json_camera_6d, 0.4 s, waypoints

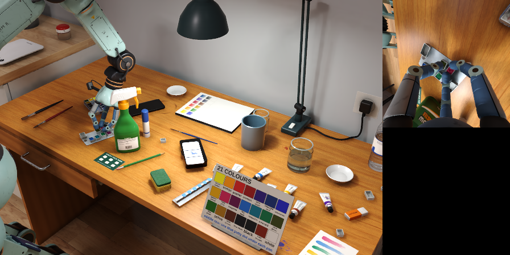R -317 -6 1529, -34 88 33, 78 7 62, 17, tips 0 -15 147, 15 7 147, -15 8 147. Base. Camera 1615, -1 -83 -56
{"arm": {"position": [-0.317, -0.006, 1.529], "rotation": [-0.528, -0.467, 0.709, 0.779, 0.066, 0.624], "gripper": 0.017, "thumb": [0.000, -0.015, 0.147], "index": [0.015, 0.007, 0.147], "middle": [-0.015, 0.008, 0.147]}, "base": [0.000, 0.000, 0.000]}

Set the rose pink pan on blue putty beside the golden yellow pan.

{"arm": {"position": [-0.315, -0.006, 1.529], "rotation": [-0.528, -0.467, 0.709, 0.779, 0.066, 0.624], "gripper": 0.000, "thumb": [0.000, -0.010, 0.145], "index": [0.006, 0.003, 0.143], "middle": [-0.006, 0.004, 0.143]}, "base": [0.000, 0.000, 0.000]}
